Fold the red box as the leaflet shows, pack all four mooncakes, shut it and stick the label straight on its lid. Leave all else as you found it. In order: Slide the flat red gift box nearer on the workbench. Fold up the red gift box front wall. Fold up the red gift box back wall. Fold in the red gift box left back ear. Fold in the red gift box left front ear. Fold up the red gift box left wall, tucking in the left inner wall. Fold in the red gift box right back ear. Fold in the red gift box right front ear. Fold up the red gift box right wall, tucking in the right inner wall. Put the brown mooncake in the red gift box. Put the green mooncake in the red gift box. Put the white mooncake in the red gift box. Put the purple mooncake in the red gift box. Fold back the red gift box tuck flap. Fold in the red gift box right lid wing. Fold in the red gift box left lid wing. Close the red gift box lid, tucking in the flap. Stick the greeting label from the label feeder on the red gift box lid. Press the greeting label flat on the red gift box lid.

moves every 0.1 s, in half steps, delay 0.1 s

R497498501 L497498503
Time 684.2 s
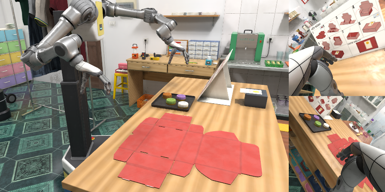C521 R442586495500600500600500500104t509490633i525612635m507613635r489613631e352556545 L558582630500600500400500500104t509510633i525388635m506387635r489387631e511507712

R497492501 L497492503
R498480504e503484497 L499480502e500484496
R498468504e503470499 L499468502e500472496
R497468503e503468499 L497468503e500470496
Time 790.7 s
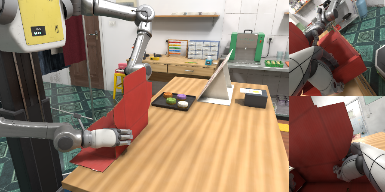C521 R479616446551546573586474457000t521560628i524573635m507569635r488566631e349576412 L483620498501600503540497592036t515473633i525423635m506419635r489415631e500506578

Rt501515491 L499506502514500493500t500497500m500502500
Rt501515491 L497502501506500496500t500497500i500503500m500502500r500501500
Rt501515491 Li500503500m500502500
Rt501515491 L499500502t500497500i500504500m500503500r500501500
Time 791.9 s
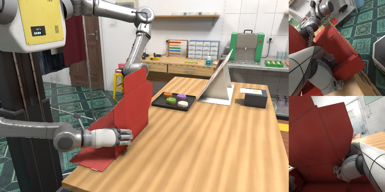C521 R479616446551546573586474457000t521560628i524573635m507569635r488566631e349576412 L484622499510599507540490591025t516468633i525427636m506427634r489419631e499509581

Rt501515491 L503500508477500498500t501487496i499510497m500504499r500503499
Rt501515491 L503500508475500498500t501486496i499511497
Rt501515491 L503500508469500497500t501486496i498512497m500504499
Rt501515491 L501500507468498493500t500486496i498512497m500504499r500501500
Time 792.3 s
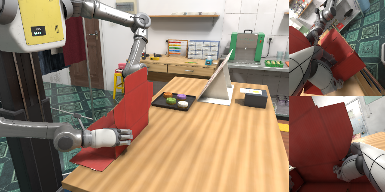C521 R479616446550546573586474457000t521560628i524573635m507569635r488566631e349576412 L484622500511599491540504592022t516466633i525428635m506428635r489422631e493517593

Rt501515491 L500500504478498486500t501485496m500504499r500501500
Rt501515491 L501502503487498485500t501484495i499514496m500505498
Rt501515491 L501502503487498490500t501483495i498515496m500506498r500502500
Rt501515491 L501500503485498494500t501482494i498516495m500507498
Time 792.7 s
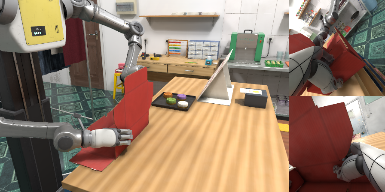C521 R479616446551546573586474456000t521560628i524573635m507569635r488566631e349576412 L485621500518595476539516591020t516464633i525428636m506428635r489424630e483529606

Rt501515491 L501500503485498495500t501481494r500502500
Rt501515491 L501502503488498493500t501480493i498518494m500508497r500502500
Rt501515491 L500500500496496485500t501479492r500502500
Rt501515491 L500500496503496479500t501479492i497519494m499509497r500502500
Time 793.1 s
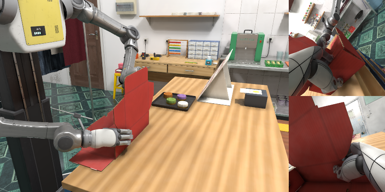C521 R479616446551546573586474456000t521560628i524573635m507569635r488566631e349576412 L485621500523592467539522589019t516463633i525429636m507428635r489426630e476536612

Rt501515491 L502500495504496476500t501477491r500502500
Rt501515491 L502500495502496477500t501476490i497520493r500502500
Rt501515491 L499502497498496479500t502474489r500502500
Rt501515491 L498502499495496482500t502472489m500508497r500503500
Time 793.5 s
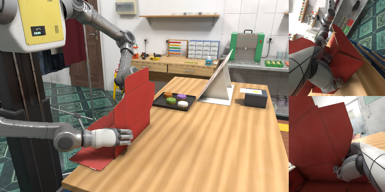C521 R479616446551546573586474456000t521560628i524573635m507569635r488565631e350576412 L486621500537588470540515591018t516464633i525430635m506430635r489429630e469543615

Rt501515491 L496502498494498484500t502471488i498519493
Rt501515491 L496502498494498484500t501483494i499511497m500504498r500501500
Rt501515491 L498502499498498486500t500498499i500501500m499500500r500499500
Rt501515491 L498502499500498485500t500500499i499500500m500499500r500498500
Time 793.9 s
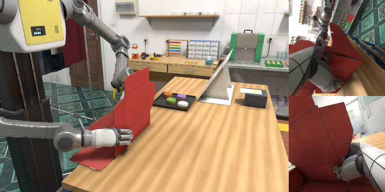C521 R479616446551546573586474456000t521560628i524573635m507569635r488565631e350576412 L486621500547582467540514591018t516465634i525431635m506431635r489431631e459550617

Rt501515491 L497504497502498486500t500499500
Rt501515491 L497502497502498486500i500501500r500501500
Rt501515491 L496502498501498487500t500499500i500502500r500501501
Rt501515491 L502502496500498489500t500495499i500504499m500502500r500505501
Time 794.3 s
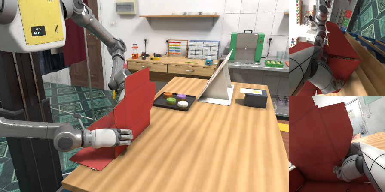C521 R479616446551546573586474456000t521560628i524573635m507569635r488565631e350576412 L486621500556577468540509591022t516467634i524429635m506429635r489429631e454555618

Rt501515491 L512502492501500492500t500492498i500506498m500502499
Rt501515491 L522500490500500496500t500493498i500505498
Rt501515491 L525500487497500497500t500494499m500501500
Rt501515491 L526500485497500497500t501492498i499503500
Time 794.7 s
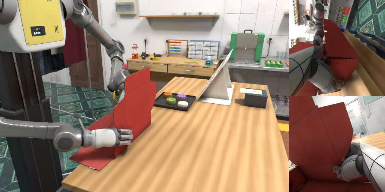C521 R479616446551546573586474456000t521560628i524573635m507569635r488565631e350576412 L488622499560574469540507592021t516468634i525430635m506431634r489434632e452557616

Rt501515491 L526498485t501488497i499503500m500502500r500502499
Rt501515491 L521500487500500496500t502480494i499507499m500504499r500503499
Rt501516491 L511500490504500491500t504469488i498514495m500507497r500505498
Rt501516491 L503502493507498490500t504464485i498517494m500509496
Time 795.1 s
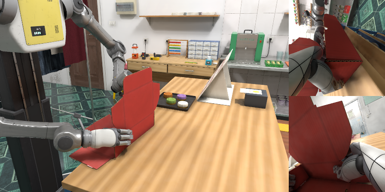C521 R479616446551546573586474456000t521560628i524574635m507569635r488565631e349576412 L493622497561572468540507591021t516468634i525431635m506431635r489433632e454557614

Rt501516490 L501502492507498488500t504465485
Rt501516490 L500504489507498488500t504467485
Rt501516490 L499504488508498486500t503468486
Rt501516490 L497504488506498487500t503470486i499514494
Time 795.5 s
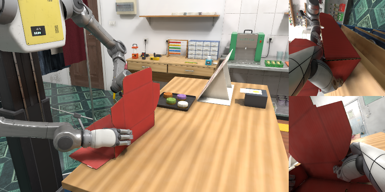C521 R479616446551546573586474456000t521560628i524574635m507569635r488565631e349576412 L494622498566570471541499591012t516463633i524436634m506435633r489436631e455557613

Rt501516490 Lt503471487i499513495
Rt501516490 Lt503471487
Rt501516490 Lt503472487
Rt501516490 Lt503471487
Rt501516490 L497502488499500497500t501484494i499507498m500502499
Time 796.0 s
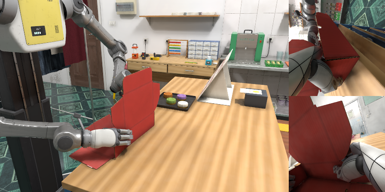C521 R479616446551546573586474456000t521560628i524574635m507569635r488565631e349576412 L494622498568569473541495591009t517462632i524438633m506436633r489437630e456556613

Rt501516491 L500500491497504503500t500498500i500501500m500501500r500501500
Rt501516491 L501500492493508506500t500501500i500499500m500499500r500499500
Rt501516490 L504498495493512510500r500498500
Rt501516490 L504496500494514513500t500499499i500498500m500498500
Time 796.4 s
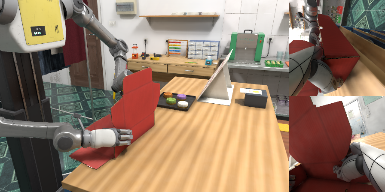C521 R479616446551546573586474456000t521560628i524574635m507569635r488565631e349577412 L494622497564570469545498589012t516465633i524438633m506437633r489437630e458554613

Rt501516490 L505496504494514513500i500498500m500498500r500498500
Rt501516490r500497499 L506496501495512511500t500500499i500497500m500496500r500496500
Rt501516490 L513496495496506505500i500497500m500497500
Rt501516490 L518498488
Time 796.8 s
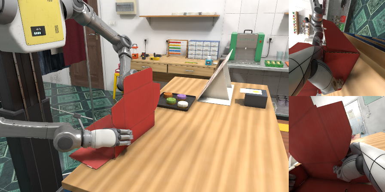C521 R479616446551546573586474456000t521560628i524574635m507569635r488565631e349577412 L495622497555574461553506585016t516465633i525434634m506434633r489434630e465548613

Rt501516490 L521500487499500497500
Rt501516490 L521498487499500497500
Rt501516490 L520500489499500497500
Rt501516490 L517500490500500496500t499503502i500495501m500498502r500501501
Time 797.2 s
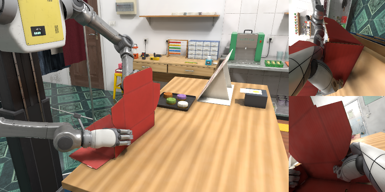C521 R479616446551546573586474456000t521560628i524574635m507569635r488565631e349577412 L499622495555573459554507584019t516466632i525431634m506432633r489432630e467548611

Rt501516490 L509502495501500492500t500501502m500500502r500502501
Rt501516490 L501502498505500489500i500496501m500501502r500503501
Rt501516490 L498502499506500487500t500497501i500498501m500498501r500504500
Rt501516490 L500502500506498487500t501496500r500505500
